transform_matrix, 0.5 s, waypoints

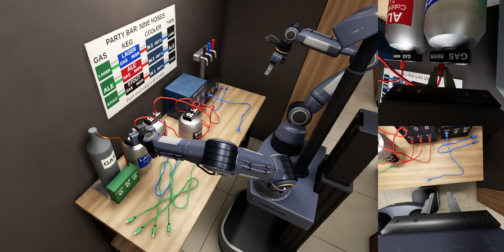R 275 -330 1162, 26 0 -96, -1 -100 0, 31. L 698 279 1025, 81 -41 -41, 45 89 0, 14. Base. Camera 106 814 1759, 36 -64 -68, -86 -50 1
right matrix: 0.965 -0.014 0.264 0.275 -0.014 -1.000 -0.002 -0.330 0.264 -0.002 -0.965 1.162; gripper: 0.031
left matrix: -0.366 0.454 0.812 0.698 0.188 0.891 -0.414 0.279 -0.912 0.001 -0.411 1.025; gripper: 0.014
base: 0.000 0.000 0.000

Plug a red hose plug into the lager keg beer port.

right matrix: 0.965 -0.014 0.263 0.277 -0.014 -1.000 -0.002 -0.329 0.263 -0.002 -0.965 1.162
left matrix: -0.386 0.455 0.803 0.700 0.193 0.891 -0.412 0.278 -0.902 -0.004 -0.431 1.028; gripper: 0.000
